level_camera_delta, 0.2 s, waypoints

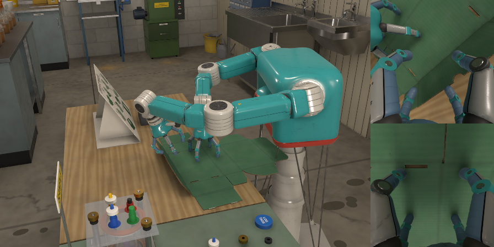R 50 763 1335, 0 100 -1, 90 0 -44, 108, tips 0 -61 123, 63 0 123, 0 61 123, -61 0 123. L -79 687 1255, 37 92 13, 32 1 -95, 86, tips 0 50 124, 50 0 124, 0 -50 123, -41 0 121. Base. Camera 777, -1 43 90, 100 3 0

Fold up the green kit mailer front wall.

R499511501499500500498t500500500i489500502m500498500r497500500 L507505504501501496501i500500500m500500500r523500497 B500500500
